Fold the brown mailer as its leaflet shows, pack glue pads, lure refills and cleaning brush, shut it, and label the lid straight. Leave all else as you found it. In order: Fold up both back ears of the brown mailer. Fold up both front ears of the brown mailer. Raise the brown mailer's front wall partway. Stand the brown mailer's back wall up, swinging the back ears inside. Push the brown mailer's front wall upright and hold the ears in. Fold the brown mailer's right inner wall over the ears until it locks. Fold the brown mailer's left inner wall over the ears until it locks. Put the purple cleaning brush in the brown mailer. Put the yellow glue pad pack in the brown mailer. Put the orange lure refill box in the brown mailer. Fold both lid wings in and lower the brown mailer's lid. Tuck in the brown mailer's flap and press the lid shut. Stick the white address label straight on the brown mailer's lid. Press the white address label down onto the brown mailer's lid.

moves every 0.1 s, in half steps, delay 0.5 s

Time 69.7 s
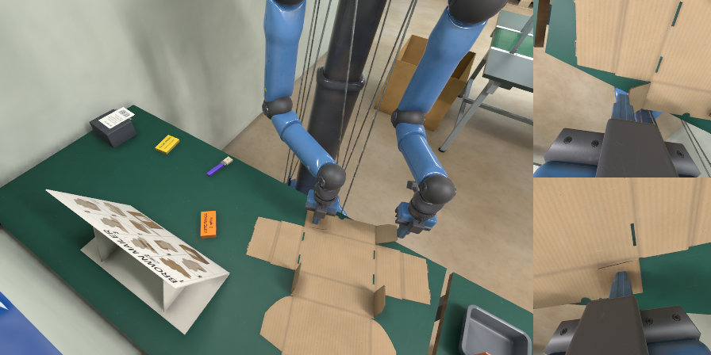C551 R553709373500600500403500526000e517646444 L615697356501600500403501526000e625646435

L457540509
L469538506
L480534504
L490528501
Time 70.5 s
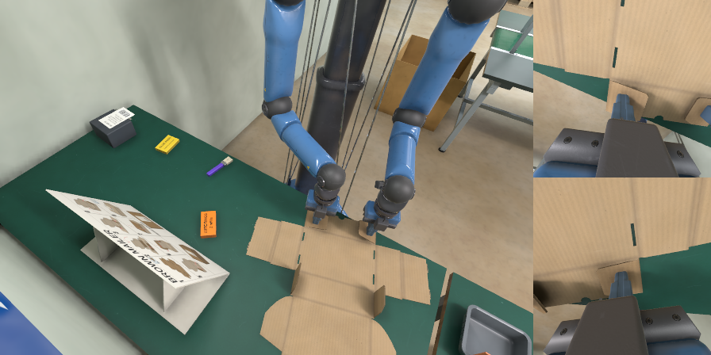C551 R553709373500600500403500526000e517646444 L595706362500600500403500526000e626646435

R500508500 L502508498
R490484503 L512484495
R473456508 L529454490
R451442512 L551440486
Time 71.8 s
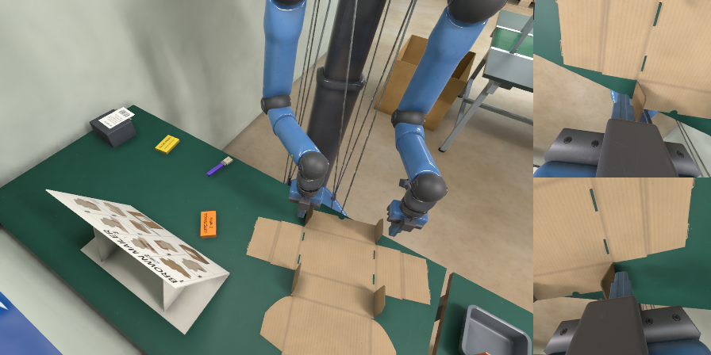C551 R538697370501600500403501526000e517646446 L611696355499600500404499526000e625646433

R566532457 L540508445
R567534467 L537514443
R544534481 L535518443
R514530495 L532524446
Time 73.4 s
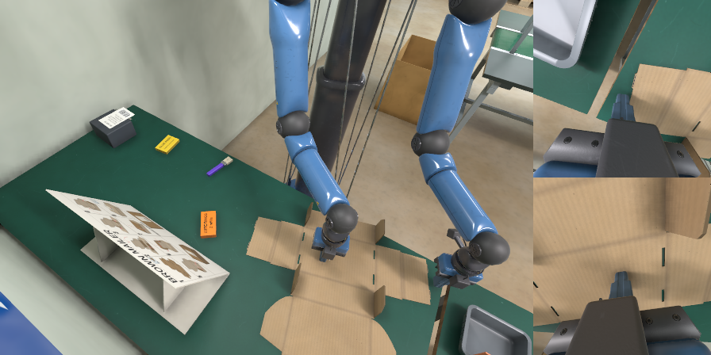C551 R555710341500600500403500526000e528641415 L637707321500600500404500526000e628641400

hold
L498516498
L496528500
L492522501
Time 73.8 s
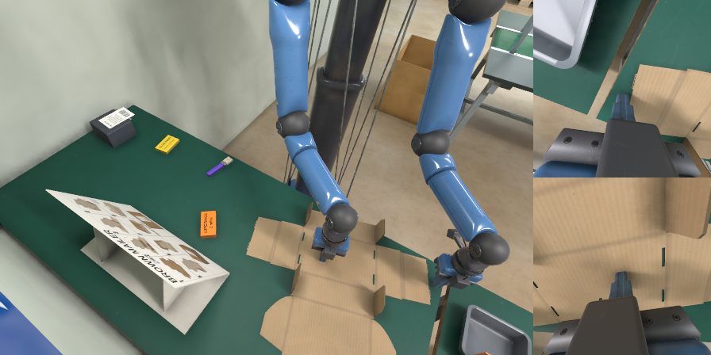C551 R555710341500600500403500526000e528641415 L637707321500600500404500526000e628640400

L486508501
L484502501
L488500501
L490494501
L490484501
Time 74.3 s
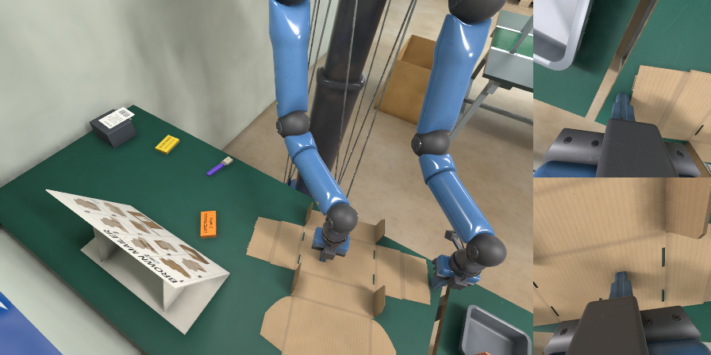C551 R555710341500600500403500526000e528641415 L637710321500600500404500526000e628640399

L488478501
L486476503
L482472503
L478468504
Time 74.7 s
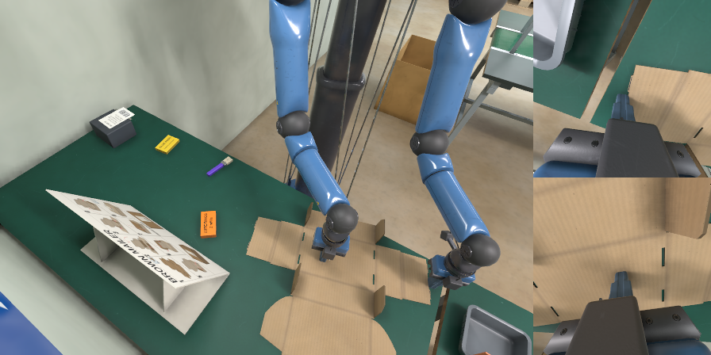C551 R555710341500600500403500526000e528641415 L635711322501600500403501526000e627641400

L471466506
L465466507
L459470509
L455474511
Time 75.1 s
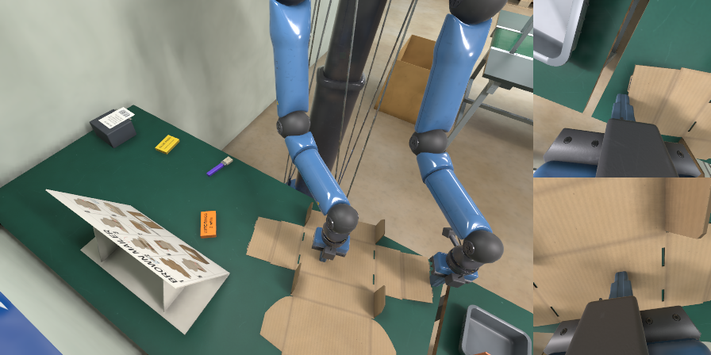C551 R555710341500600500403500526000e528641415 L634706322501600500403501526000e627641401

L457468511
L463462515
L478474544
L496496580498500502500
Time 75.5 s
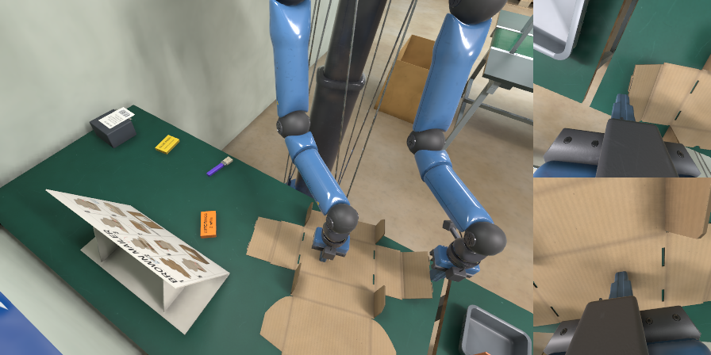C551 R555710341500600500403500526000e528641415 L630697323501600500403501526000e626642403

L500510598
L498514600498500500500
L495520596498500500500
L491526594
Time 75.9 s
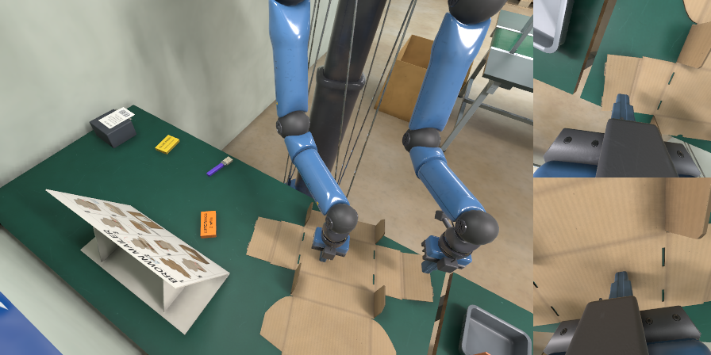C551 R555710341500600500403500526000e528641415 L621689326500600500404500526000e624642405

L483532593500500502500
L473534588498500502500
L458536575
L445534558498500502500
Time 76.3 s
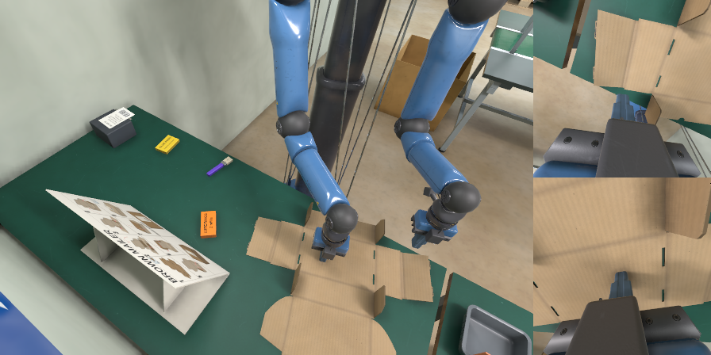C551 R555710341500600500403500526000e528641415 L620690346500600498403501526000e624646426

L452522518
L467504483
L480488468502500500500
L488476469504500500500
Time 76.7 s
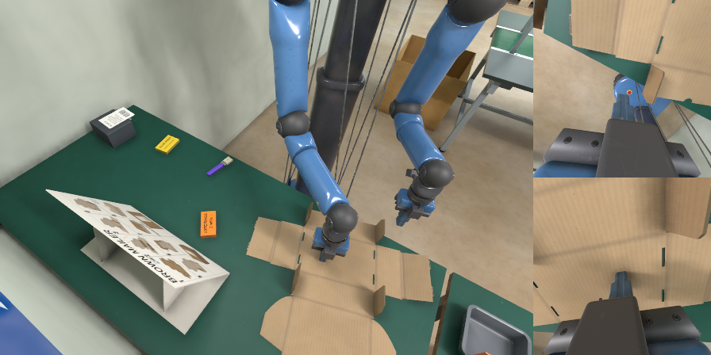C551 R555710341500600500403500526000e528641415 L616696367499600496403500526000e627645448

L491468465
L489466455502500500500
L486470443504500498500
L483480434
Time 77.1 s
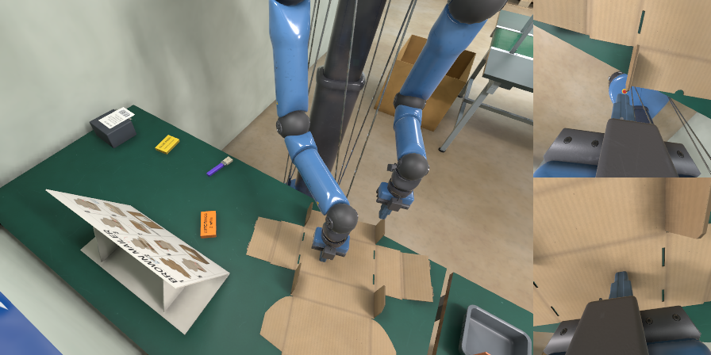C551 R555710341500600500403500526000e528641415 L606700373499600495403500526000e631644451

L482492428502500500500
L482506424504500500500
L484522429
L487534439
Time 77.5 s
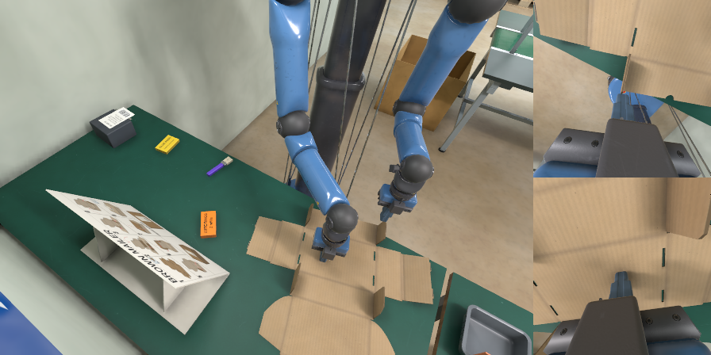C551 R555710340500600499403500526000e528641414 L605694367499600497403500526000e628645444

L493536461
L497530484
L498500504494500502500
R498516504 L491474513488500503500
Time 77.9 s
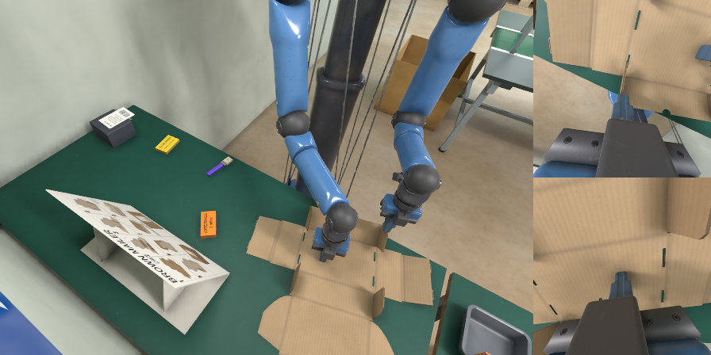C551 R555710340500600499403501526000e528641414 L601689354500600499403500526000e624646428

R500500504 L472474504
R494480506 L454494494
R461466509 L448514492504500500500
R427468516 L450526492506500498500
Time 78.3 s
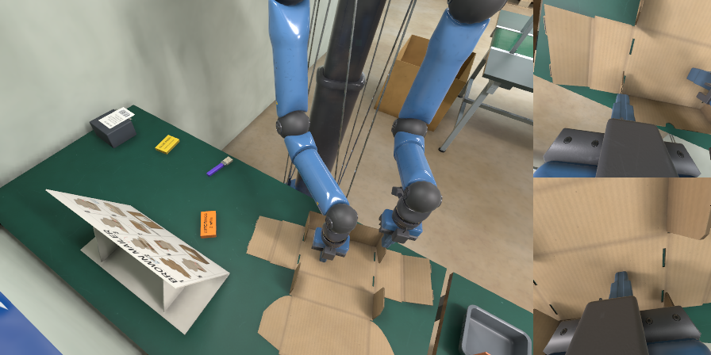C551 R555710340501600499403501526000e528641415 L598691344500600498403500526000e622646422

R408476525 L458534493
R405480529 L466540493504500500500
R407486531 L472546494504500500500
R409492533 L478550494504500498500
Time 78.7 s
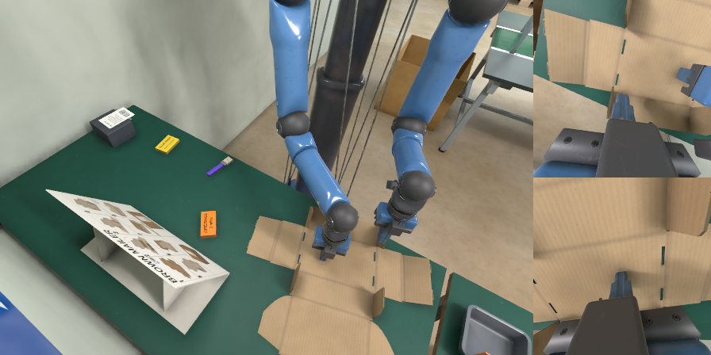C551 R555708341500600500403500526000e528641416 L593687345498600493403500526000e621646423

R409498533 L485554493504502498500
R409500535 L489552493504500500500
R409504537 L494544496502500500500
R411512539 L498534500
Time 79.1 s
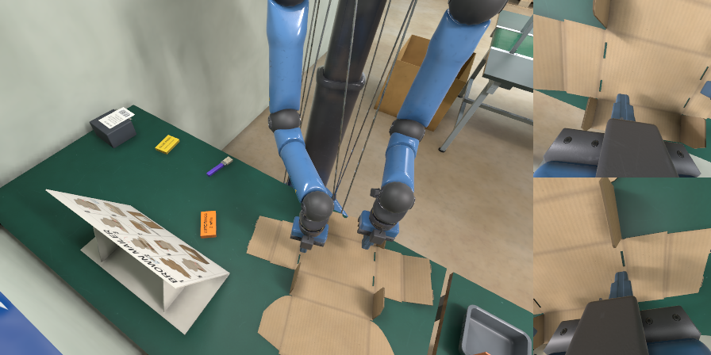C551 R534702346501600500403501526000e520645426 L582696343499600497403500526000e617645416

R417524540 L500526502
R429532537 L500520502
R458526521 L502522502
R486512503
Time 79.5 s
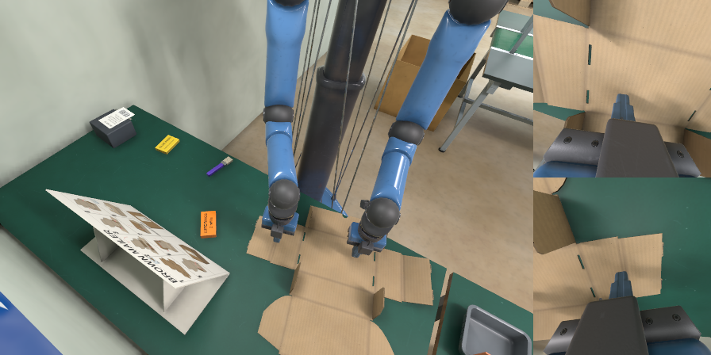C551 R517701353501600500403501526000e517646433 L579706342500600500403500526000e615644413

hold
hold
hold
hold
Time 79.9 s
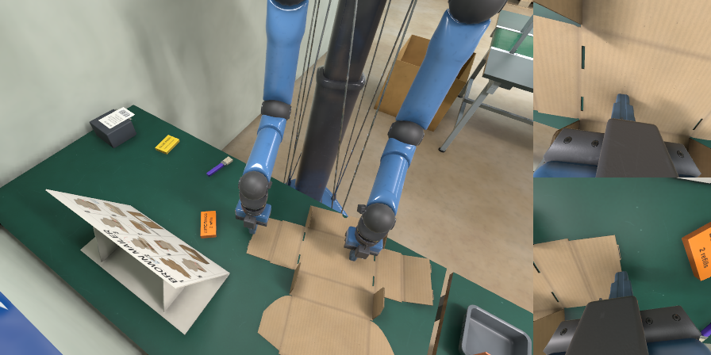C551 R498706362501600500403501526000e516646439 L579710342500600500403500526000e615644412

hold
R499502492
hold
hold
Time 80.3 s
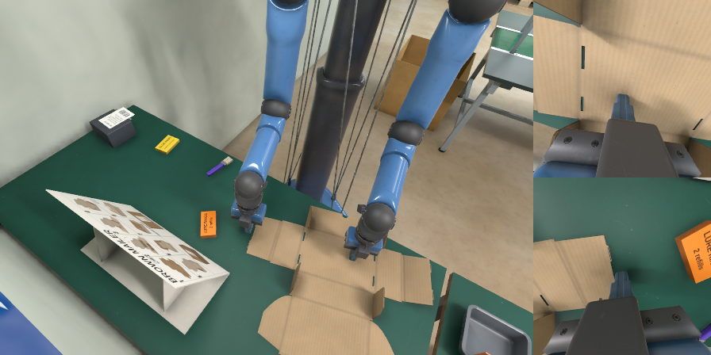C551 R497707362500600500403500526000e516646439 L579710342500600500403500526000e615644412

R500500498
hold
R500510500
R502524502500504500500
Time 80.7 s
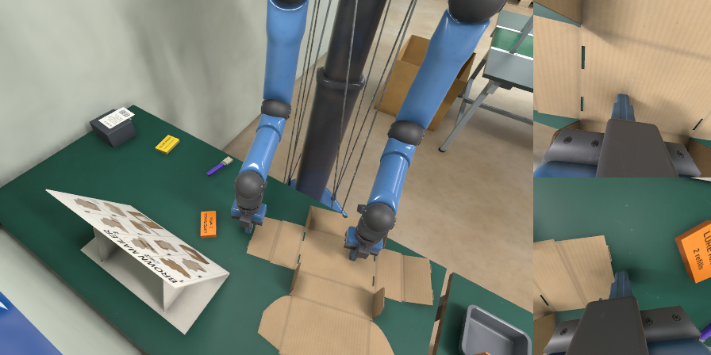C551 R497707362500600500403500526000e516646439 L579710342500600500403500526000e615644412

R508526503500506500500
R514514497
R515504493
R513502493
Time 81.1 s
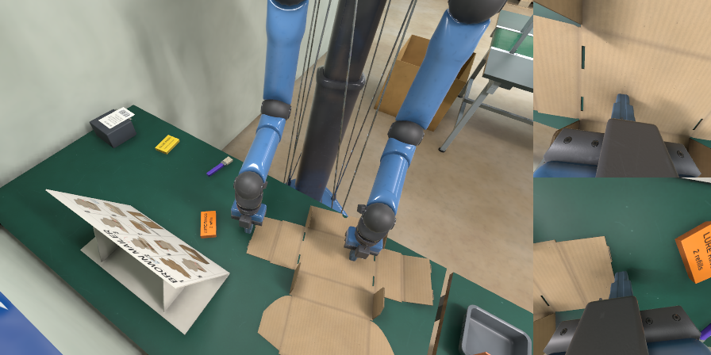C551 R497708362500600500403500526000e516646439 L579710342500600500403500526000e615644412

R513496493
R511488493 L500522502
R511482493
R513476493
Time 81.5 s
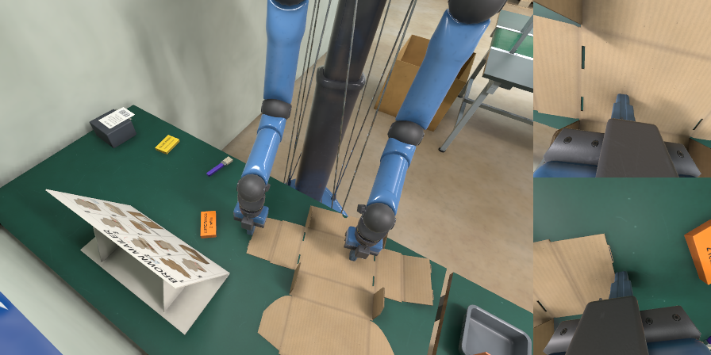C551 R499711363500600500404500529000e516646440 L579710342500600500403500526000e615644412

R517472491
R521468492
R525466490
R531464486
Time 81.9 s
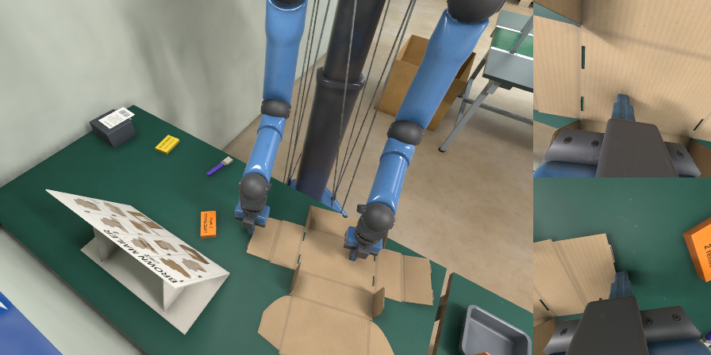C551 R499709363499600500404499529000e516646440 L579710342501600500403501526000e615644412

R537466485
R543472483
R543472483
R541464483
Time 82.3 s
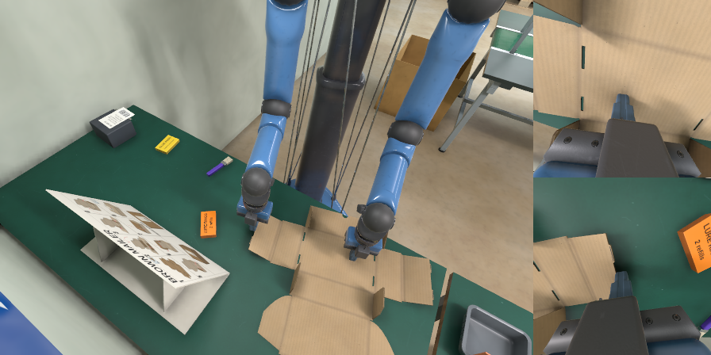C551 R501702362499600500404499529000e517646440 L579710342501600500403501526000e615644412

R529466464
R514484427496500500500
R504500400492500501500
R502508392492500501500
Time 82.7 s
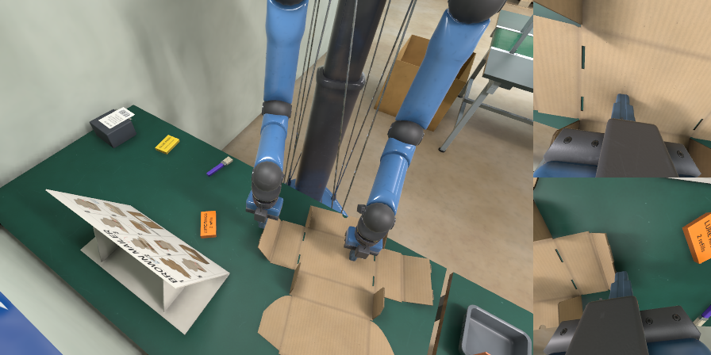C551 R509694360499600500404499529000e517646438 L579710342501600500403501526000e615644412

R504514392492500501500
R508520396492500503500
R512526399492500503500
R516532399492500501500
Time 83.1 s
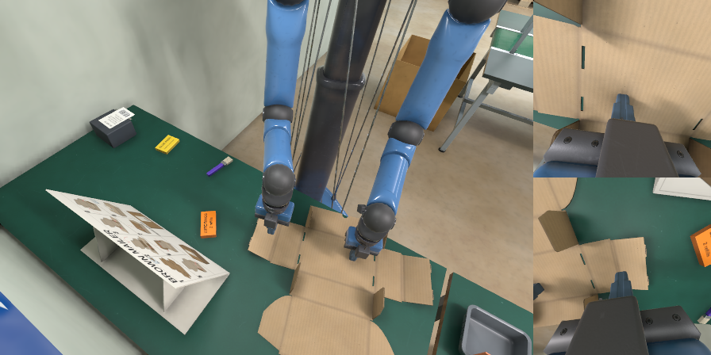C551 R514688349499600498404500529000e517645430 L579710342500600500403500526000e615644412

R531536408492500501500
R550538424490500503500
R554528454
R541514495
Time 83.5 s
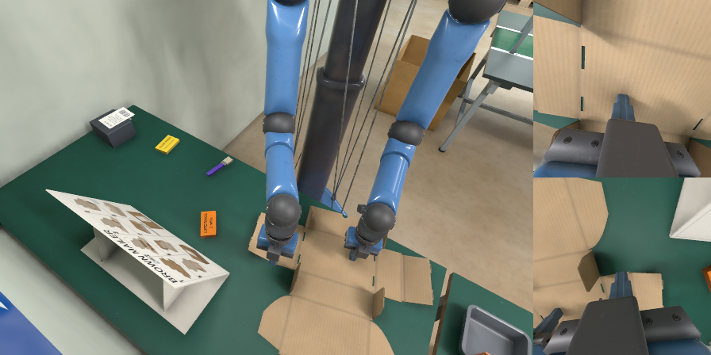C551 R516692326497600492404500529000e517641412 L579710342500600500403500526000e615644412

R525498520498500500500
R512484523496500500500
R508474525496500500500
R511470535496498502500
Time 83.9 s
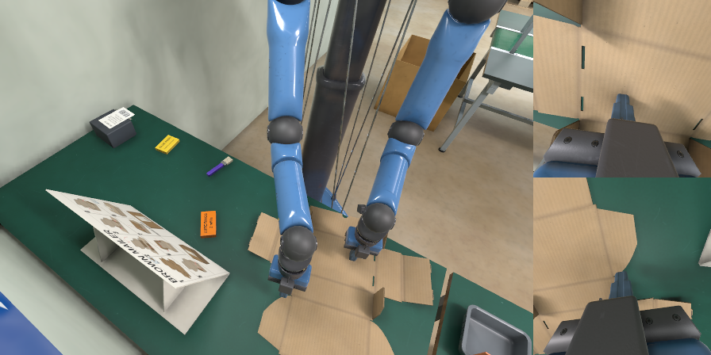C551 R524699309496599486404500529000e520633397 L579710342500600500403500526000e615644412

R514474547496498502500
R515484559498500502500
R517496566498500502500
R519508570498500502500
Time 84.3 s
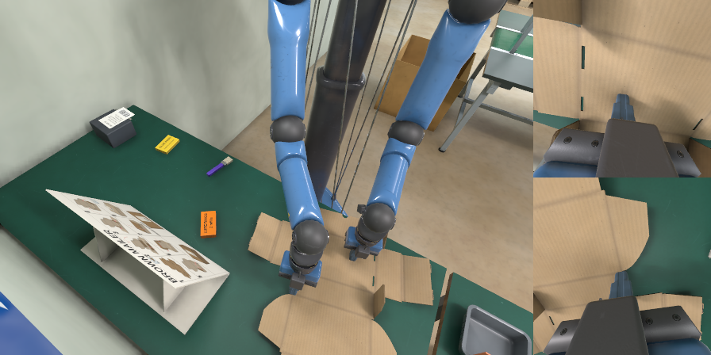C551 R529695313495598482404501529000e522636402 L579710342501600500403501526000e615644412

R519520570500500502500
R517532566
R512540549
R506542527502500500500
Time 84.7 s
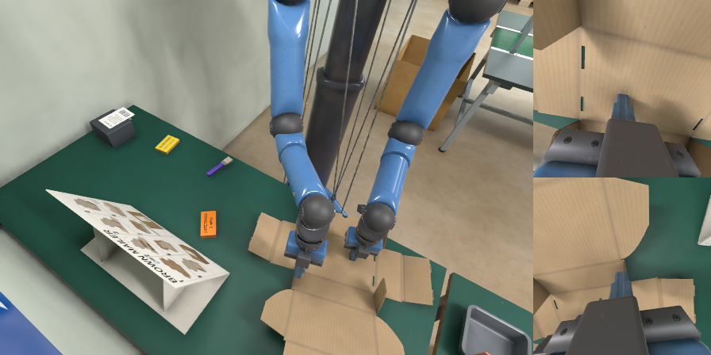C551 R533688323494597476404501528000e522641415 L579710342500600500403500526000e615644412

R499536508 L500504500502502500500
L500472498502504500500
L506438504500504500500
L518424523
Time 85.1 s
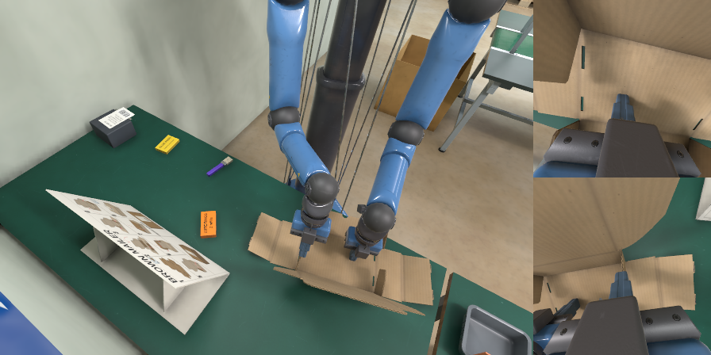C551 R536690336493596474404501528000e522644426 L579710342500600499403500526000e615644412

R494526498 L533428545
L546440558500500500500
L557454565
L563464567498500500500
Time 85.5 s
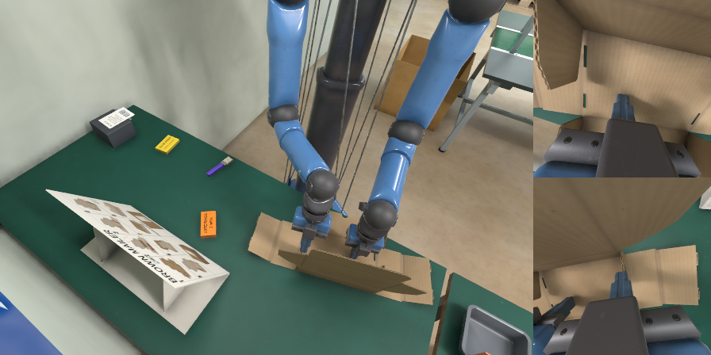C551 R537691339493596474404501529000e521645430 L579705342500600500404500528000e615644413

L570482560
L577504544500500500500
L559520519
L523526492
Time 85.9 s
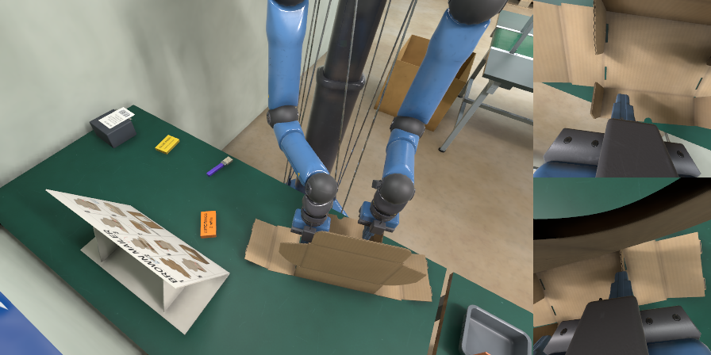C551 R537694338493596475404501528000e521645430 L587691353500600499404500528000e620646422

L497516468
L486496453
L482488444502500498500
L481494440504500498500
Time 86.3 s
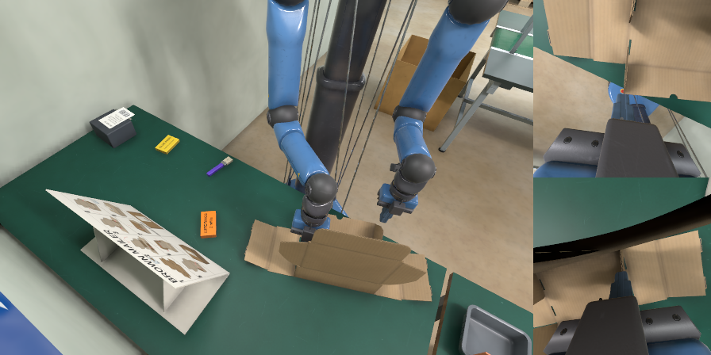C551 R537694338493596474404501528000e521645430 L603689364499600498404500528000e627646438

L479500434
L478504426
L479506432
L486508453
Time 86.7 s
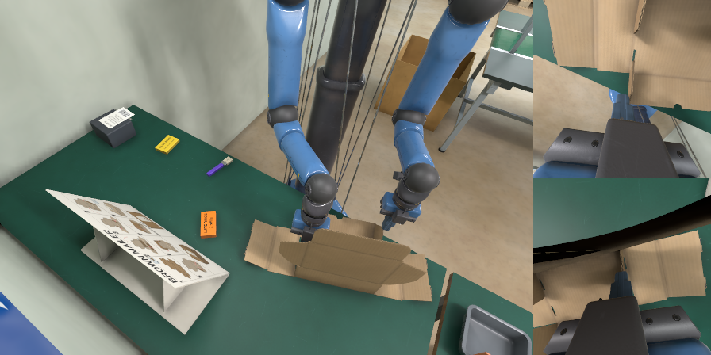C551 R537694338493596474404501528000e521645430 L602690357500600498404500528000e625646435

L494506475500500500500
L499502492
hold
hold
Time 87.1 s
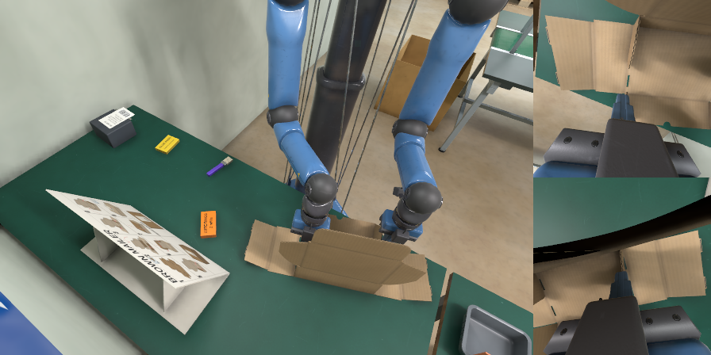C551 R537694338493596474404501528000e521645430 L598690342500600500404500528000e621645419

hold
R498512500 L501480508492492503500
R498516500 L504458520484484505500
L508456549490486501500
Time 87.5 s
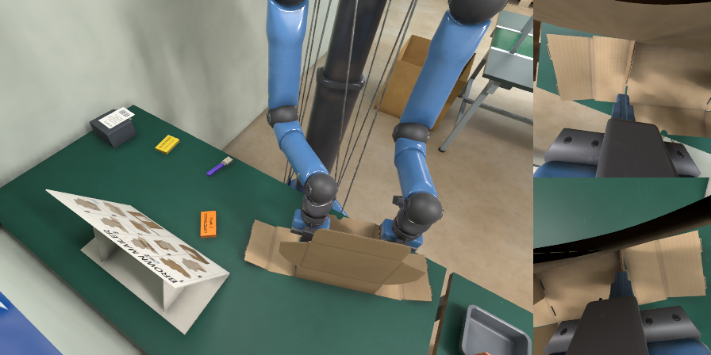C551 R537694338493596474404501528000e521645430 L596691337500600500404500528000e619644413

L510468573500494500500
L511484585504500498500
L511502585506500498500
L508528575508500499500
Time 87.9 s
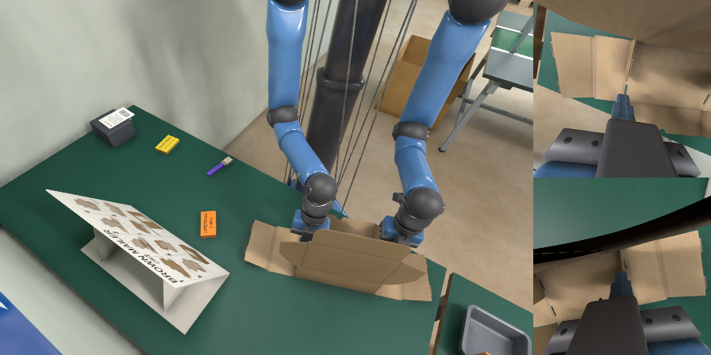C551 R537694338493596474404501528000e521645430 L597688339499600496403500524000e619645415

L506550557
L501548518
L495532484502500500500
L491508457504500500500
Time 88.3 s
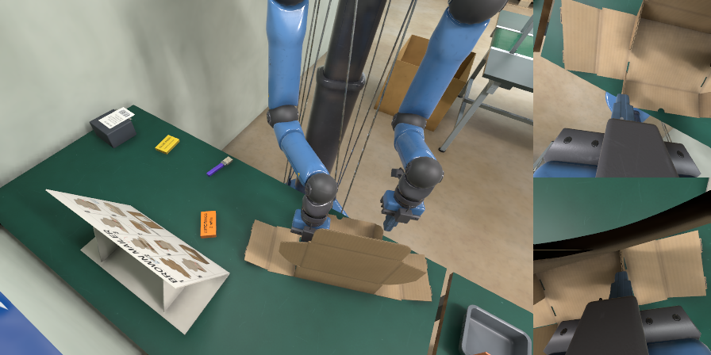C551 R537694338493596474404501528000e521645430 L599682355499600494402500520000e624646429

L488490445504500498500
L487490437504500498500
L485498433
L484504427
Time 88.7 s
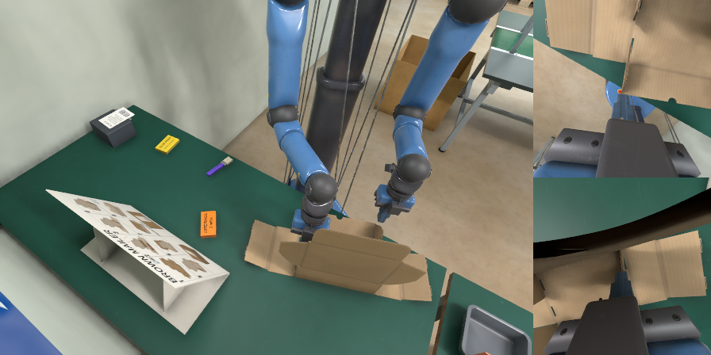C551 R537694338493596474404501528000e521645430 L600691364500600497402500520000e628646440

L484506423
L487508439
L491510461500500500500
R498516502 L495506482
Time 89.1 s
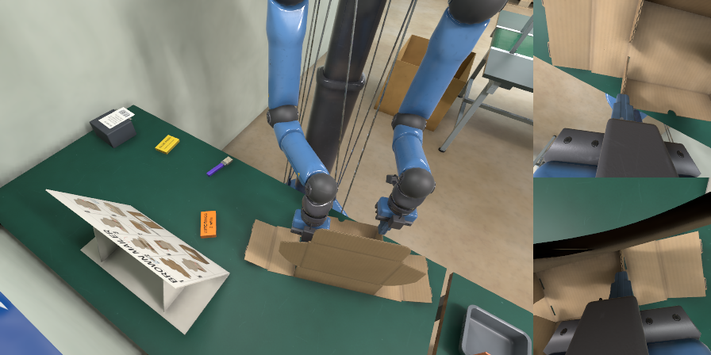C551 R537694338493596474404501528000e521645430 L597690353500600500402500520000e623646428

hold
L500502496
hold
hold
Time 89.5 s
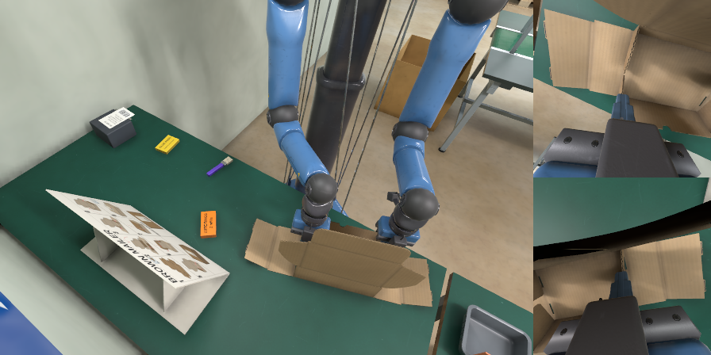C551 R537694338493596474404501528000e521645430 L594691338500600501402500520000e619644413

hold
L496510478500504500500
L493516461500508500500
L494512469
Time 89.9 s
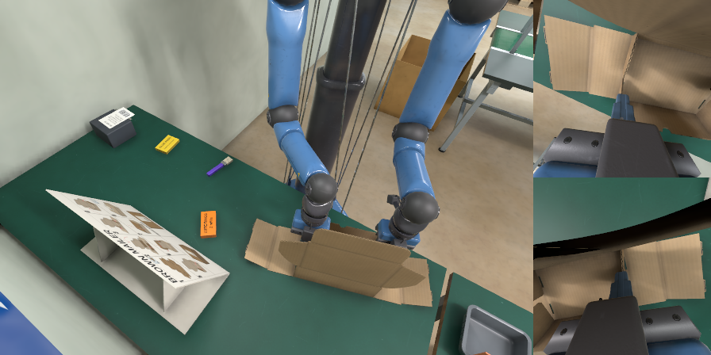C551 R537694338493596474404501528000e521645430 L594691338500600500402500520000e618644412

hold
hold
L500502498
hold
L498504496
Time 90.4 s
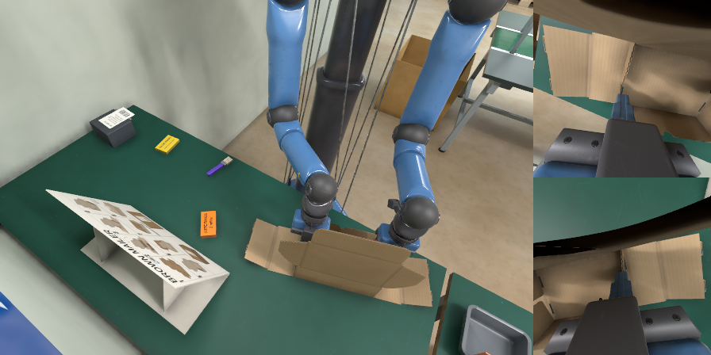C551 R537694338493596474404501528000e521645430 L594692334500600500403500523000e617643409

L497510490
L497516488
L497522490
R496504496504498500500 L498522494
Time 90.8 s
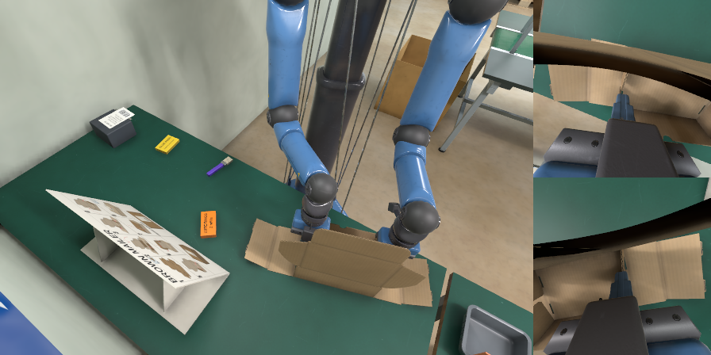C551 R537694338493596474404501528000e521645430 L594693332500600500403500524000e617643408

R491474483504492500500 L500518500
R473450480502490500500
R440460501504494498500
R412486525
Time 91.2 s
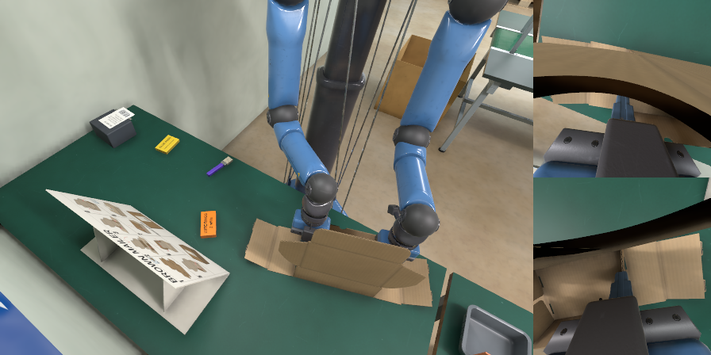C551 R537694338493596474404501528000e521645430 L593694331500600500403500524000e617642406

R401500534504500498500
R401508532506502500500
R403518529506502500500
R406532525504500500500
